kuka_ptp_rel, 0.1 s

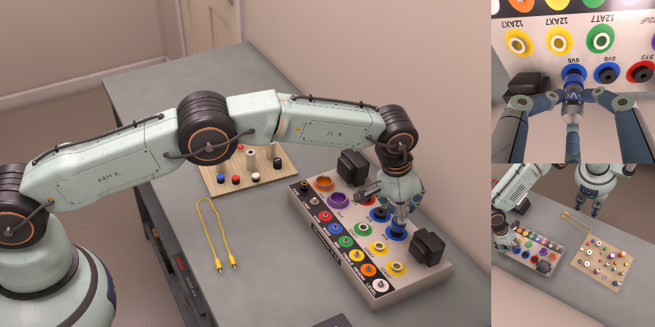R joints 19 61 40 5 60 -75, 712 -230 123, 24 -3 -97, 57 81 12, 23, tips 0 -20 146, 17 10 145, -17 9 146. Torso joints 308. Base. Camera 84 -777 951, 32 68 -66, 89 -46 -4

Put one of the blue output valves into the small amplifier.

PTP_REL {A1 -0.01, A2 0.13, A3 -0.15, A4 -0.01, A5 0.02, A6 0.02}
GRIP(7.9)
SET_thumb({thumb_x 0.5, thumb_y 6.9, thumb_z -5.1})
SET_index({index_x -6.8, index_y -4.1, index_z -6.8})
SET_middle({middle_x 7.7, middle_y -3.8, middle_z -7.0})
